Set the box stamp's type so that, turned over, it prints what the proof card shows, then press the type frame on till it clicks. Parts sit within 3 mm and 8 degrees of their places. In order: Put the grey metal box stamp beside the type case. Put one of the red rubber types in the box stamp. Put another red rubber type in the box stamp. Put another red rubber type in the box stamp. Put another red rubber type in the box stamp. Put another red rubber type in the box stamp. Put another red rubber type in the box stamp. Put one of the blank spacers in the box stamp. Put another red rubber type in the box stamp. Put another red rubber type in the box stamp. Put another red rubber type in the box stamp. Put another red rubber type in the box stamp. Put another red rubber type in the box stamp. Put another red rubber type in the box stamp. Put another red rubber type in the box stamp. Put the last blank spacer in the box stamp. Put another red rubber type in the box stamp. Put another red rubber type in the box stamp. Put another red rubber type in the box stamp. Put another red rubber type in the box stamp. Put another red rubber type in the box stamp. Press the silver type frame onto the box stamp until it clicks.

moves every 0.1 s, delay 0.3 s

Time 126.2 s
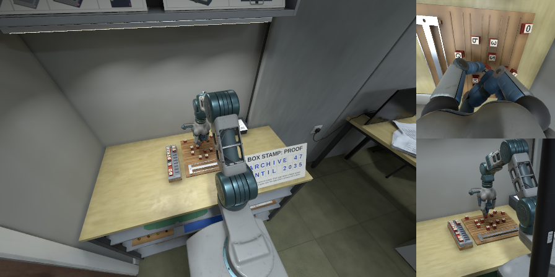C545 R486672410494600498552505585013t500484657i477500597m500517658r515500628e511570352

R457500484497527502500
R473502490498518502500
R486503495499510501500
R494502499
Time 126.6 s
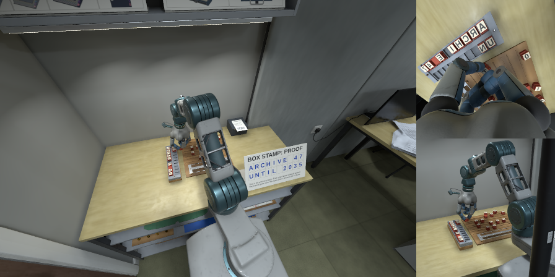C545 R459672400490599497590510543013t500484657i477500597m500517658r515500628e496571347

hold
R500500500
hold
R501500500
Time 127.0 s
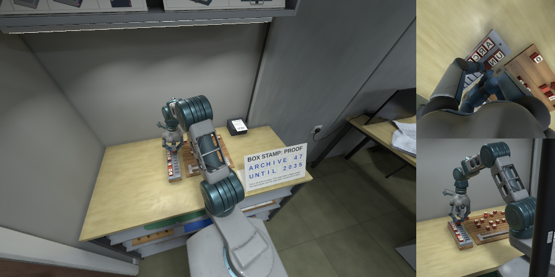C545 R451673397488599497596512526013t500484657i477500597m500517658r515500628e492572346

R501503500
R501508500500500499500
R502511500500500498500
R502511501
R502508501
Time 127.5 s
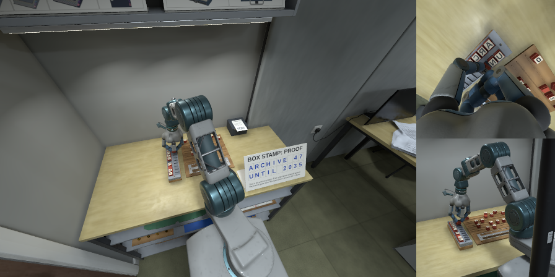C545 R451673397488599497596512526013t500484657i477500597m500517658r515500628e491572346

R502505501
R501503500
hold
hold
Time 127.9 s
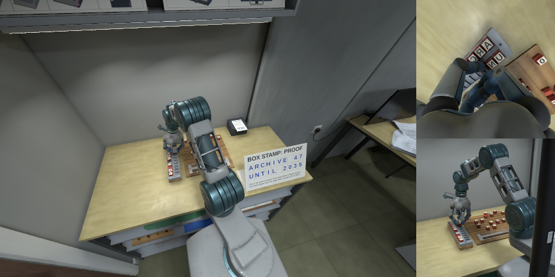C545 R452677397490599497596511526013t500484657i477500597m500517658r515500628e490574348

hold
Rt500492500m500504500
Rt500489499m500506500
Rt500488499m500507500
